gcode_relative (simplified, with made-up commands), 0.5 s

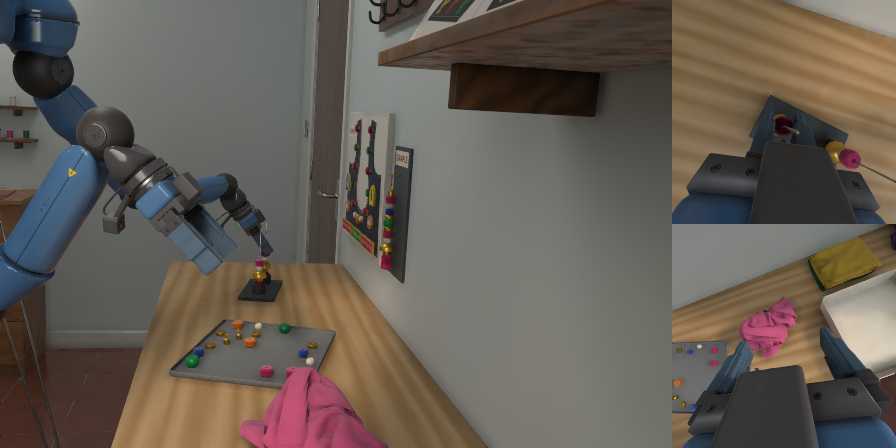R 536 -230 316, 70 0 -71, 0 -100 0, 94. L 476 756 118, 55 16 -82, 29 -96 0, 26. Camera 720 -1113 515, -2 99 -16, 100 3 5

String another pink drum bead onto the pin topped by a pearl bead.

T2 G91 G1 X0.4 Y0.3 Z-4.1 A0.0 B0.0 C0.0 S38.8
